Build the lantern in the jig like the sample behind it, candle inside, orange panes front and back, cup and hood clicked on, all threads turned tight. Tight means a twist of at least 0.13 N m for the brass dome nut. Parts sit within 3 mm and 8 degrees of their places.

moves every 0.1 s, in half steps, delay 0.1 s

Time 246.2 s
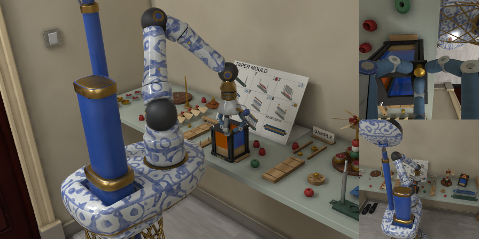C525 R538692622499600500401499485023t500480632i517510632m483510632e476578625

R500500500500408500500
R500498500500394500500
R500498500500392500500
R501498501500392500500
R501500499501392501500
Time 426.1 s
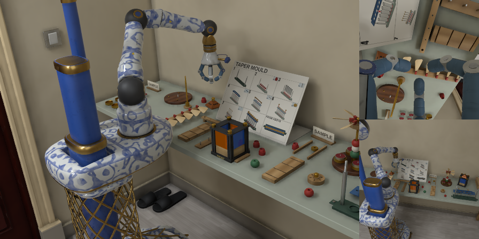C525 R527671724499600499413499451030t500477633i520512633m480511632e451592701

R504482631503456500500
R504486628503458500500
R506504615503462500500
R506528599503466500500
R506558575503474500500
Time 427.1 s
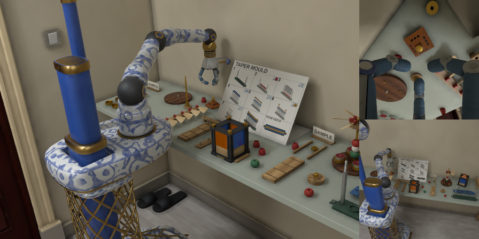C525 R529698763499600499444499417030t500477633i520512633m480511632e467621713

R501560499
R500540500
R500518500
hold
R501500499
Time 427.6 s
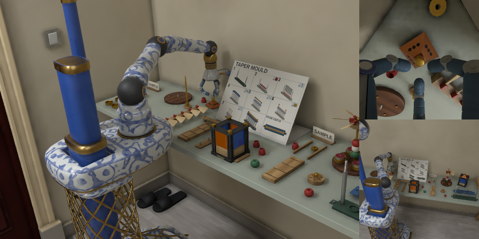C525 R530707763500600500444500417030t500477633i520512633m480511632e467625715

hold
hold
Re507486493
Re518476487
Re527470482
Re530470479
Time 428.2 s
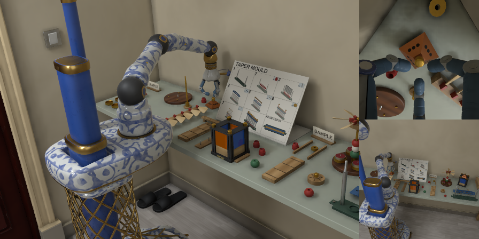C525 R530708763500600500444500417030t500477633i520512633m480511632e471621712

Re531472478
R501498499e530478479
R501498499501502499500e526482485
Re515488490
R500498500500500500500
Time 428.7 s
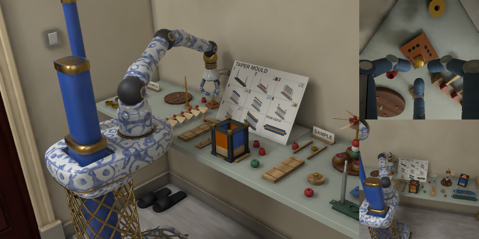C525 R530707763500600500443501418030t500477633i520512633m480511632e477615708

hold
hold
R500500500
R500508500
R501522499
R501532499
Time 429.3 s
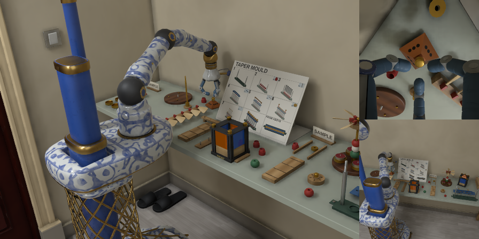C525 R530709763500600500444500417030t500477633i520512633m480511632e478617708

R501534499501500501500
R500526500
R501512499
hold
hold
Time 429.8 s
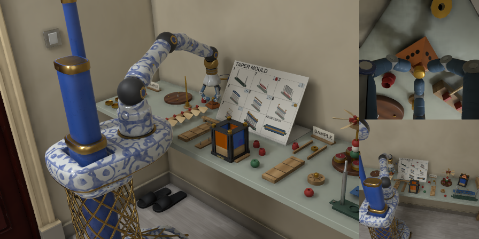C525 R530715763499600501444500417030t500477633i520512633m480511632e479619709

Rt500506500i496497500m504498500
hold
Rt500505500i496497500m504498500
Rt500504500i496498500m504497500
Rt500504500i496498500m504497500
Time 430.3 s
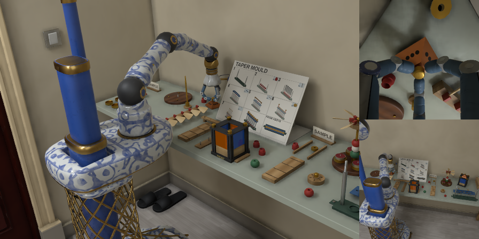C525 R530715763499600501444500417019t500483633i515508633m485509632e479619709

Rt500504500i495498500m504497500
Rt500499499i498499500m501500500
Rt500503497i496497496m505498496
Rt500506495i491495493m509495493
Rt500510494i488493491m512493491
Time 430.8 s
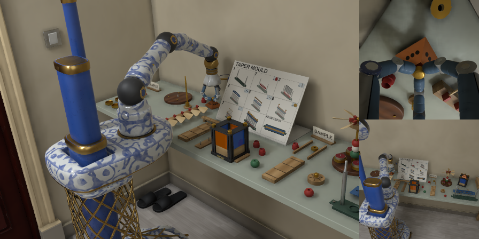C525 R530715763499600501444500417013t500486632i512507632m487507632e479619709

hold
Rt500508495
hold
hold
R500484500
R500464500
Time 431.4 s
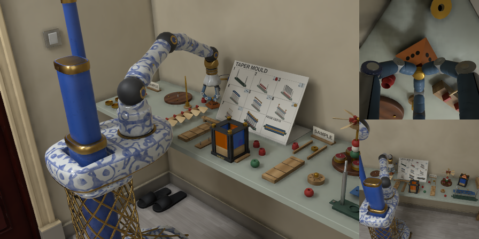C525 R530714763499600501444500417012t500486632i512507632m487507631e479619708

R499440499
R500418500
R500392500
R500376497
R501374486
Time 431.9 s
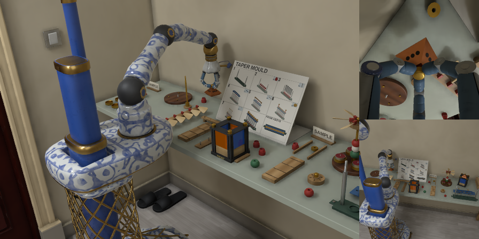C525 R530690763500600501443501417012t500486632i512507632m487507631e476608704

R502380472
R506404447500496500500
R509432423
R512464396499494501500
R513486376497492500500
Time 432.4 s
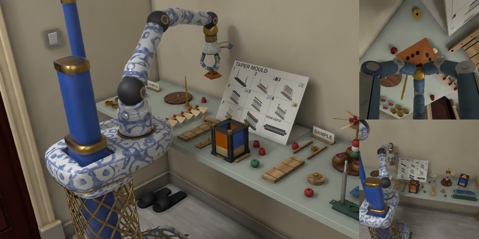C525 R531668746500600502446501416012t500486632i512507632m487507631e472589692

R515502366497492500500
R515508363499492501500
R515512361499492501500
R512512363499492501500
R514512365497494500500
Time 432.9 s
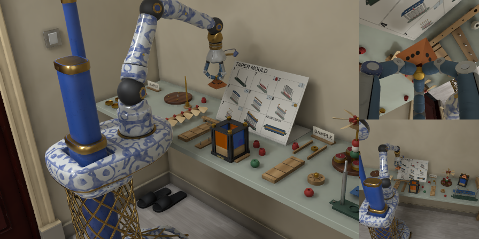C525 R534671711499600502452501412012t500486632i512507632m487507631e469575674

R516512365497494500500
R515510363499492501500
R515510363499492501500
R514510365497492500500
R514512365497492500500
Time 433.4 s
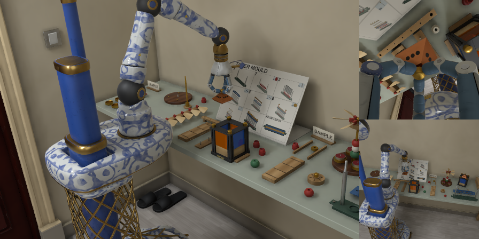C525 R536674675499600502459501409012t500486632i512507632m487507631e469569659

R514512365499494501500
R515510372499494501500
R512508387499494499500
R510508408499494499500
R505506434
